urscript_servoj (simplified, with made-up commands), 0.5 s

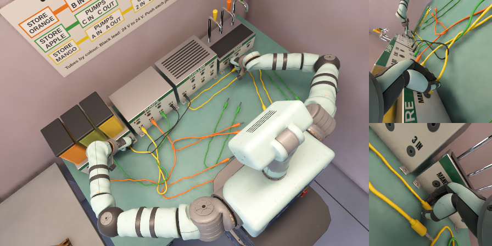R joints 40 74 -42 108 59 -68 71, 528 -359 17, 4 -10 -99, 100 -4 4, 21, tips 13 23 104, 18 55 105, 3 57 105. L joints 68 71 -67 78 146 -71 -67, 543 301 51, 16 -1 -99, 2 100 -1, 3, tips 20 -31 105, 19 -45 106, 5 -48 105. Torso joints 212. Base. Camera 46 238 1104, 36 -17 -92, -64 -76 -10
right: servoj([0.6936, 1.2932, -0.7391, 1.8820, 1.0300, -1.1947, 1.2352])
right: rq_move(189)
right: set_thumb([0.013, 0.023, 0.104])
right: set_index([0.018, 0.055, 0.105])
right: set_middle([0.003, 0.057, 0.105])
left: servoj([1.1811, 1.2426, -1.1662, 1.3613, 2.5522, -1.2407, -1.1731])
left: rq_move(245)
left: set_thumb([0.020, -0.031, 0.105])
left: set_index([0.019, -0.045, 0.106])
left: set_middle([0.005, -0.048, 0.105])
set_torso([0.212])
set_base([0.000, 0.000, 0.0000])

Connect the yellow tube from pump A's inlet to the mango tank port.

right: servoj([0.7242, 1.2743, -0.7538, 1.8402, 1.0766, -1.2013, 1.1872])
right: rq_move(173)
right: set_middle([0.005, 0.067, 0.107])
left: servoj([1.1942, 1.2090, -1.1651, 1.3035, 2.5548, -1.2560, -1.1806])
left: rq_move(255)
left: set_thumb([0.020, -0.072, 0.077])
left: set_index([0.015, -0.016, 0.087])
left: set_middle([0.004, -0.034, 0.098])
set_base([0.000, 0.000, -0.0008])
